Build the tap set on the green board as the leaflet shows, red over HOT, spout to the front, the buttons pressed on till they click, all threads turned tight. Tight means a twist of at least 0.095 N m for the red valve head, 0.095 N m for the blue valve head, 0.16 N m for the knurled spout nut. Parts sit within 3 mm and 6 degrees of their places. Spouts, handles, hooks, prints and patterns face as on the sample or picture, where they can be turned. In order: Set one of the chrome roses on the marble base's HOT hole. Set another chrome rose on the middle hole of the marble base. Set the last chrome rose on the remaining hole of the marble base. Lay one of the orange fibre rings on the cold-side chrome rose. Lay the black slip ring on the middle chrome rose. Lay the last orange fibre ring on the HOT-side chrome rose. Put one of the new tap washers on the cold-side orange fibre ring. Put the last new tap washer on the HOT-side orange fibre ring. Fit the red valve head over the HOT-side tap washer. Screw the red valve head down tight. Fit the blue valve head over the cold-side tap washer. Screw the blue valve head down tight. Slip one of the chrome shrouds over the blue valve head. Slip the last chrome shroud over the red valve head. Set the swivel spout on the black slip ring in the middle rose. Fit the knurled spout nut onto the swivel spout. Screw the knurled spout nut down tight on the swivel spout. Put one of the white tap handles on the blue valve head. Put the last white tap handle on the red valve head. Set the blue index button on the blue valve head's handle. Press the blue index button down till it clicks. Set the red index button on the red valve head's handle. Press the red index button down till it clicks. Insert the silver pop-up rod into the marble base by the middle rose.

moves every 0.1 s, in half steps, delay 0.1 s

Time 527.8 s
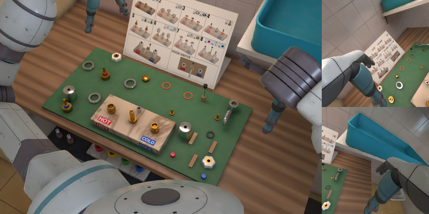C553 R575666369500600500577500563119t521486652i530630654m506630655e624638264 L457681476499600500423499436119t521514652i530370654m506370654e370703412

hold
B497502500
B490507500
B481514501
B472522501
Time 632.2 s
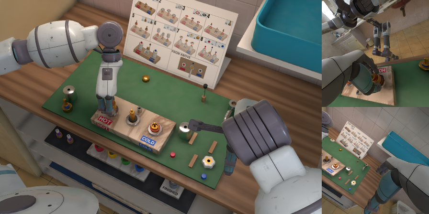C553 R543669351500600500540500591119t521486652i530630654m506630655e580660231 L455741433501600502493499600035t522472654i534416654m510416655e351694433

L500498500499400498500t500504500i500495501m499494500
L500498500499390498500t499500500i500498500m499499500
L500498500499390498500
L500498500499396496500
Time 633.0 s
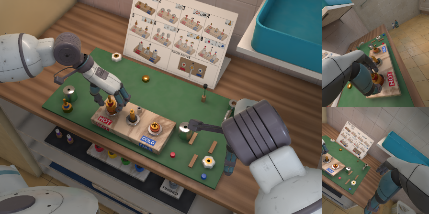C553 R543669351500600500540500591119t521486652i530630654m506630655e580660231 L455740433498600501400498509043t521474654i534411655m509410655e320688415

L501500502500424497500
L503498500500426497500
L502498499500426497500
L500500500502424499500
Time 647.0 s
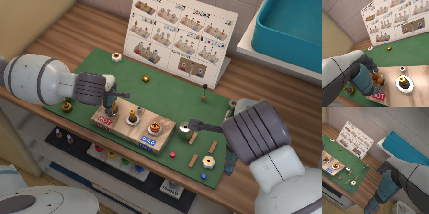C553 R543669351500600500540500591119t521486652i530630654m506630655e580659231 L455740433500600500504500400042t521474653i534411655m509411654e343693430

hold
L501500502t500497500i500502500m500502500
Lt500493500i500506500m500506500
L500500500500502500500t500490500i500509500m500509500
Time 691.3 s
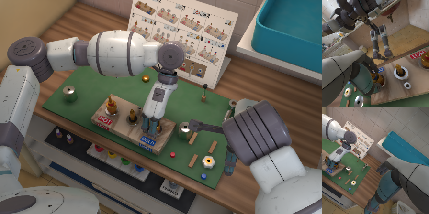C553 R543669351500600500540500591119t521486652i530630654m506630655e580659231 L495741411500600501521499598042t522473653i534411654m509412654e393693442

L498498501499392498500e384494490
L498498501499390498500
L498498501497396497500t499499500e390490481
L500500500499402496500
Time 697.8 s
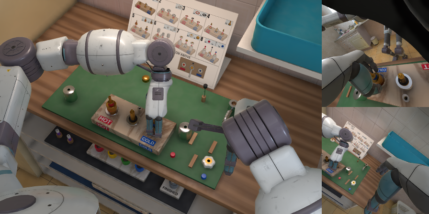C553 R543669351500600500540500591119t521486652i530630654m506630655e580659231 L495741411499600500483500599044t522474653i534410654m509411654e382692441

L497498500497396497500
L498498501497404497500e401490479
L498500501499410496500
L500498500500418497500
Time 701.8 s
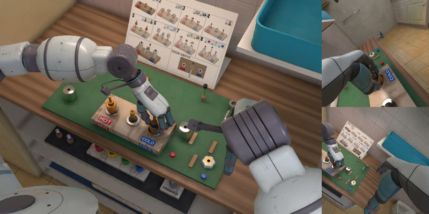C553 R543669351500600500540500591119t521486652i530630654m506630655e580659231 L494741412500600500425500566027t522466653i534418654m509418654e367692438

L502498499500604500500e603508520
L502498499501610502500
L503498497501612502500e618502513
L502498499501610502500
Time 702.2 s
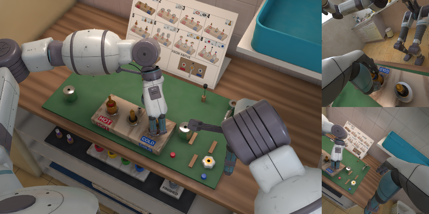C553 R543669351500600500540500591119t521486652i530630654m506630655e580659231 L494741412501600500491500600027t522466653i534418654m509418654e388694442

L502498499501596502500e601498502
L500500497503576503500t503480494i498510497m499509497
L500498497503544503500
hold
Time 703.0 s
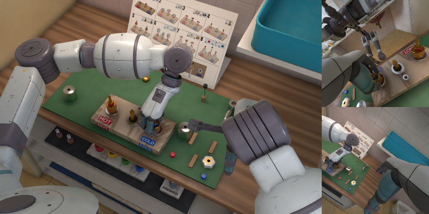C553 R543669351500600500540500591119t521486652i530630654m506630655e580659231 L494741411500600500554500584027t523466653i534418654m508419654e404694442

L500498500500498500500t500501500i500499500m500499500
hold
L498500501500496500500i500499500m500499500
L500500500500490500500t500501500i500499500m500499500
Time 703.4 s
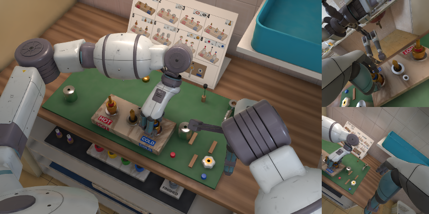C553 R543669351500600500540500591119t521486652i530630654m506630655e580659231 L494741411500600500553500585031t523468653i534416654m508417654e404694442

L500500500500480500500t500502500i500497500m500497500
L500500500500462500500t500505500i500495500m500494500e467496501
L498500501500442500500t500505500
L498498501499420498500t499504500m501497500e423496499
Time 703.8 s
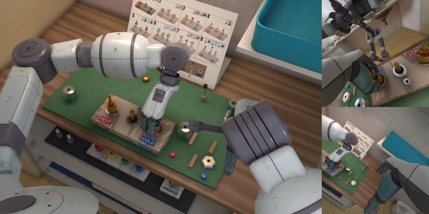C553 R543669351500600500540500591119t521486652i530630654m506630655e580659231 L495741411500600501534500594038t522471653i534412654m508413654e397694442

L498500501497400500500
L498498501499390498500t499500500e384494490
L497500503499390498500
L497498500497396497500
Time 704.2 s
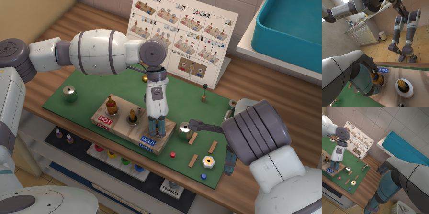C553 R543669351500600500540500591119t521486652i530630654m506630655e580659231 L494741412499600501464499593042t521474653i534411654m509411654e376693440

L497500500499404496500e401486479
L500500500499410496500
L500498500499418496500
L500498500500422497500
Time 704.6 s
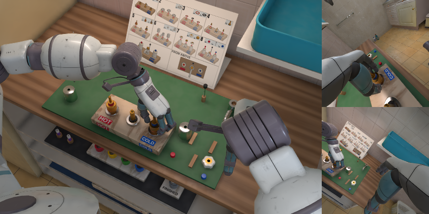C553 R543669351500600500540500591119t521486652i530630654m506630655e580660231 L494741412499600500413499549042t521473653i534411654m509411654e360690437

L498500501499424498500
L500502500499426498500e478490492
L500502500502426499500
L499500498502424499500
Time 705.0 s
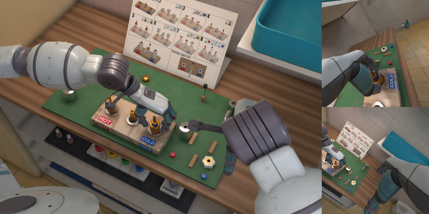C553 R543669351500600500540500591119t521486652i530630654m506630655e580659231 L494741412500600499400499497042t521473653i534411654m509411654e356689435

L499502498502422499500
L500500500501418502500
L500500500501412502500
L500500500501404502500
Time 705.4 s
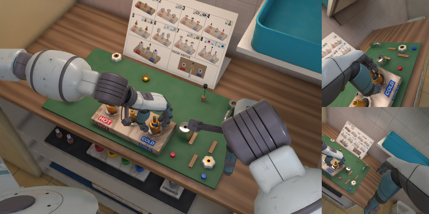C553 R543669351500600500540500591119t521486652i530630654m506630655e580659231 L494741411500600498418499442042t521473653i534411654m509411654e365689438

L501500502501410502500
L503500500503424503500e604498517
L502500499503450503500
hold
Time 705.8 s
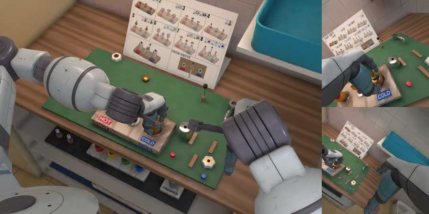C553 R543669351500600500540500591119t521486652i530630654m506630655e580659231 L494741412501600498465499406042t521473653i534411654m509411654e382690441

L498500501503496503500
L498500501
hold
Lt500496500i500503500m500503500
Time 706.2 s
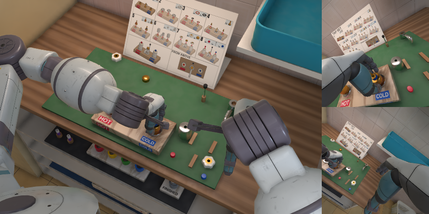C553 R543669351500600500540500591119t521486652i530630654m506630655e580659231 L494741412500600500469500405042t521473653i534411654m509411654e384690441

Lt500493500i500507500m500507500
Lt500490500i500510500m500510500
L500500500500502500500t500502500i500511500m500510500
L498500501500510500500t500496499i499499500m500499500
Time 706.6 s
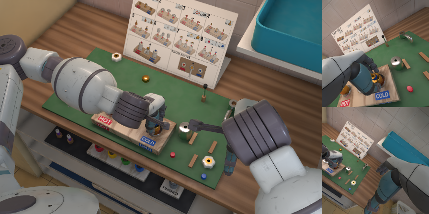C553 R543669351500600500540500591119t521486652i530630654m506630655e580659231 L494741411500600500469500405030t521469653i534418655m509419654e384690441

L498500501500518500500t501483496i499503498m500501498
L500500500500534500500t503469490i498508496m499507495
L500500500500554497500t503466489i498513496m499511495e432494487
L500498503500572497500t504466488i498516495m499514495
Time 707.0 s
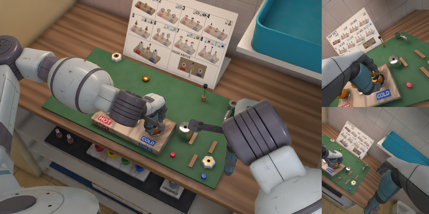C553 R543669350500600500540500591119t521486652i530630654m506630655e580659231 L494741411499600500452499412026t521466652i533418654m509420652e375690440

L501498504499586498500
L501498504499590498500i498517495
L503498503499588496500
L501498502499582496500e455498483
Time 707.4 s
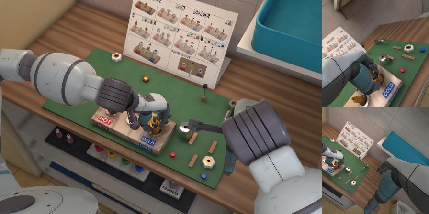C553 R543669351500600500540500591119t521486652i530630654m506630655e580659231 L494741411499600500410499456025t521465652i534418654m508420653e359690436

L501498502499578498500
L501496502499576498500
L503496500499574498500
L503496500499574498500
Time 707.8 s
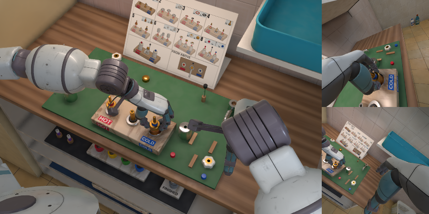C553 R543669351500600500540500591119t521486652i530630654m506630655e580659231 L494741412499600500401499511025t521465652i534418654m508420653e357691435

L503496500499578498500e533502511
L502496499499580498500
L502496499500586500500
L502496499500594500500e585510520
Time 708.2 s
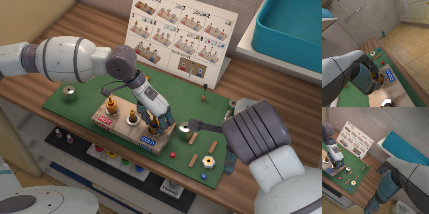C553 R543669351500600500540500591119t521486652i530630654m506630655e580659231 L494741412501600500422500562025t521465652i534418654m508420653e366692438

L502498499498602501500
L502496499501606502500e615506518
L500498497501608502500
L500498497503610503500e617500509
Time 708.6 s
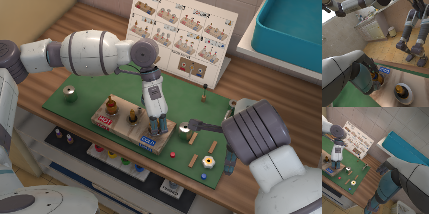C553 R543669351500600500540500591119t521486652i530630654m506630655e580659231 L494741412502600500485501599025t521465652i534418654m508420653e386695442

L499498498503600503500
L499498498503582503500e581494500
L499496498503552503500
L497496500504524502500
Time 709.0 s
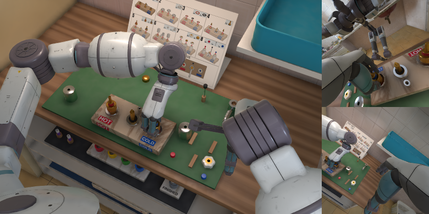C553 R544669351500600500540500591119t521486652i530630654m506630655e580659231 L495741411501600498549501587025t521465652i534418654m508420653e403694442

hold
hold
L500500500500500500500
hold
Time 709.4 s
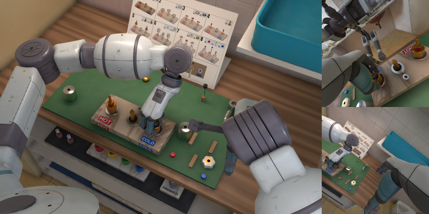C553 R543669351500600500540500591119t521486652i530630654m506630655e580659231 L495741411501600499554500584025t521465652i534418654m508420653e404694442

hold
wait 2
L497498500t502482495i499510497m500508497
L497496500501498502500t500498500i500501500m500501500
L498496501501496502500t500501500i500499500m500499500
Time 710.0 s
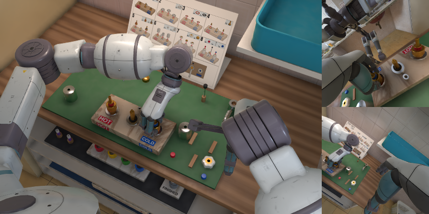C553 R543669351500600500540500591119t521486652i530630654m506630655e580659231 L495741411501600499554501584026t521466653i534418654m508420653e404694442

L498498501501494502500
L498498501500488500500t501500500i500499500m500499500
L498498501500478500500i500499500
L498500501500460500500t501503500i500495500m500496500
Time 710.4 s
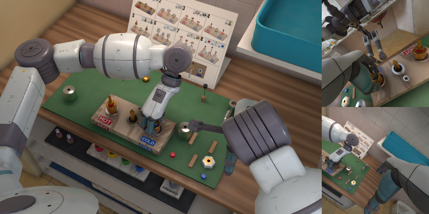C553 R543669351500600500540500591119t521486652i530630654m506630655e580659231 L494741411500600499548501588030t520468653i534417654m508418654e402694442

L498500501500440500500t501507500i499492500m500493500e443496501
L498500501500416500500t501507500i499494500m500492500
L498498501499400498500t500504500i500498500m501496500
L497500500499392498500i500501500e382494490
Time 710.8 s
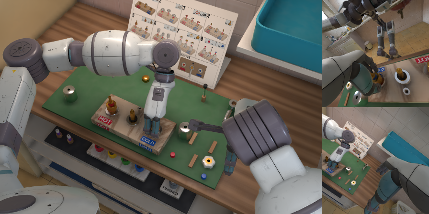C553 R543669351500600500540500591119t521486652i530630654m506630655e580659231 L494741412499600500501500600044t521474653i533409654m508410654e387694442

L498500501499390498500t500499500
L498500501497396497500
L500498500499402496500e405486478
L499500498500410497500
